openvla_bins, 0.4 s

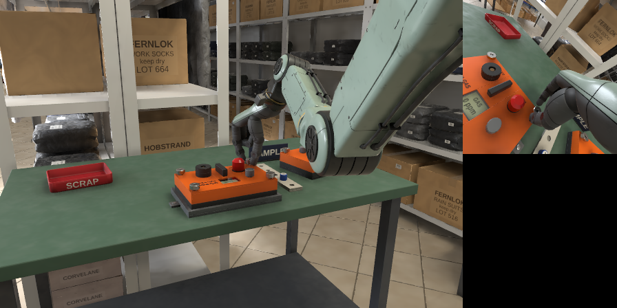R 46 8 1002, 1 96 27, -68 -20 70, 11, tips 23 34 150, 21 76 150, 7 52 90, -13 49 80. Base. Camera 367, 0 -96 -28

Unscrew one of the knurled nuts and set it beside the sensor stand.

127 132 113 128 128 128 17 128 128 129 128 128 128 128 128 128 128 128 128 128 128 128
